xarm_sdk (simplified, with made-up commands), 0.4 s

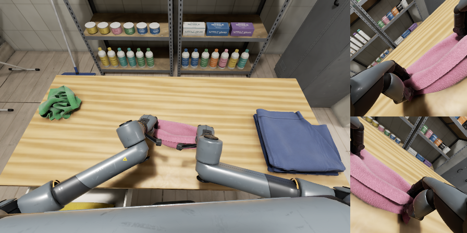R 401 -124 824, 1 1 -100, 97 -26 0, 9, tips 18 39 121, 25 64 124, 6 65 124, -14 59 122. L 457 78 823, 0 -1 -100, -96 27 -1, 9, tips 18 -39 121, 25 -64 125, 6 -65 124, -14 -60 121. Base. Head -3 58. Camera 118 -4 1487, 53 -3 -85, -5 -100 0
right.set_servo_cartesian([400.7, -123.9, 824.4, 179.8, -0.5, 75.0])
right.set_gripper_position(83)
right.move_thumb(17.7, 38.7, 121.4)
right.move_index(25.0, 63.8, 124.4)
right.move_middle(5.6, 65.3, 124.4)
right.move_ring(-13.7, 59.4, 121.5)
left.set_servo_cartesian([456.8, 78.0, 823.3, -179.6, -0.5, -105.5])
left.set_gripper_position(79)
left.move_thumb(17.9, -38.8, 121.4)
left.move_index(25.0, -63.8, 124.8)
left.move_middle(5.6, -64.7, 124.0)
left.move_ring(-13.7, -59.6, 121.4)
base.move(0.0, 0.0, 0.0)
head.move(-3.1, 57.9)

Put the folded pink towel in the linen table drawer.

right.set_servo_cartesian([399.7, -123.8, 821.2, 180.2, -0.3, 75.0])
right.set_gripper_position(0)
right.move_thumb(20.6, 60.8, 111.3)
right.move_index(24.1, 47.0, 118.4)
right.move_middle(5.6, 56.7, 121.2)
right.move_ring(-13.8, 58.3, 121.3)
left.set_servo_cartesian([455.5, 79.1, 819.1, -180.2, -0.5, -105.5])
left.set_gripper_position(0)
left.move_thumb(19.9, -60.9, 111.3)
left.move_index(24.1, -46.1, 118.7)
left.move_middle(5.6, -56.2, 121.0)
left.move_ring(-13.8, -58.4, 121.1)
head.move(-3.1, 57.8)
